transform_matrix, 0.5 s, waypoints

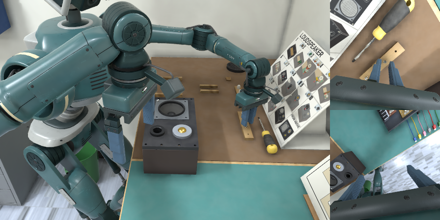R 382 -313 309, 0 0 -100, 0 -100 0, 110. L 556 194 40, 1 -1 -100, -61 -79 0, 20. Base. Camera 591 -676 656, -31 76 -57, 93 38 0
right matrix: 1.000 0.000 -0.002 0.382 0.000 -1.000 0.004 -0.313 -0.002 -0.004 -1.000 0.309; gripper: 0.110
left matrix: 0.791 -0.612 0.010 0.556 -0.612 -0.791 -0.008 0.194 0.013 0.000 -1.000 0.040; gripper: 0.020
base: 0.000 0.000 0.000

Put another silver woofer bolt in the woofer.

left matrix: 0.785 -0.619 0.012 0.556 -0.619 -0.785 -0.007 0.194 0.014 -0.002 -1.000 0.027; gripper: 0.000
